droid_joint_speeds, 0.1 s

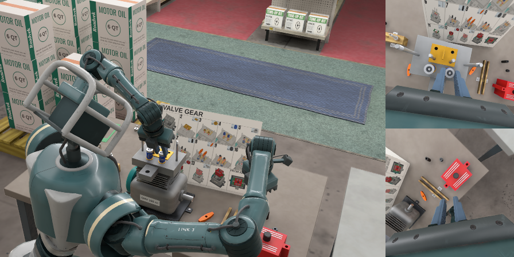R joints 119 55 -102 97 -74 91 -133, 482 -278 262, 14 8 -99, -10 -99 -9, 18. L joints 132 24 -103 120 106 -87 120, 370 80 264, 34 18 -92, 50 -87 2, 21. Torso joints 284. Base. Camera -332 -964 1165, 53 66 -54, 80 -60 5

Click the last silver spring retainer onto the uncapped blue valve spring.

[-0.01, -0.01, 0.00, -0.02, 0.00, 0.00, -0.01, 0.84, -0.04, -0.01, -0.03, -0.01, -0.05, 0.03, 0.01, 1.00, -0.001, 0.000, 0.000, 0.00]
